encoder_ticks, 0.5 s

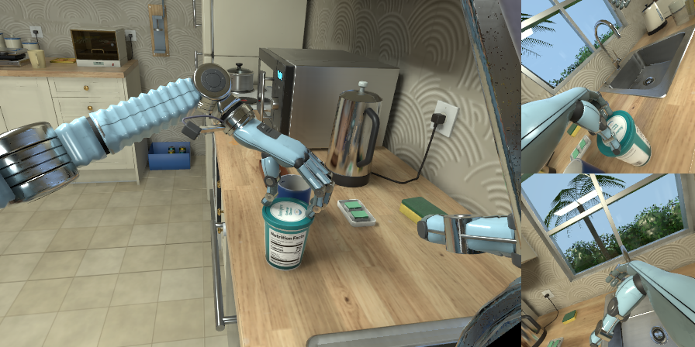R joints 9 104 44 140 -116 85 -37, 469 -281 329, 72 52 -45, 58 -81 -1, 108, tips 16 23 126, 25 155 127, 7 155 127, -11 156 122, -28 156 103. L joints 92 35 -45 40 107 -76 -53, 690 13 128, 1 -1 -100, -26 96 -1, 66, tips 16 -48 128, 25 -130 127, 7 -130 127, -11 -131 123, -28 -134 106. Torso joints 324. Camera 240 -226 438, 74 50 -45, 58 -81 5
2149,3233,2544,3644,726,3012,1626,108,16,23,126,25,155,127,7,155,127,-11,156,122,-28,156,103,3094,2443,1541,2509,3261,1183,1444,66,16,-48,128,25,-130,127,7,-130,127,-11,-131,123,-28,-134,106,324

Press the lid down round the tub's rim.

2148,3236,2541,3641,725,3009,1627,108,16,23,126,25,155,127,7,155,127,-11,156,122,-28,156,103,3090,2437,1523,2497,3269,1188,1432,67,16,-48,128,24,-130,127,6,-130,127,-11,-131,123,-28,-134,106,323
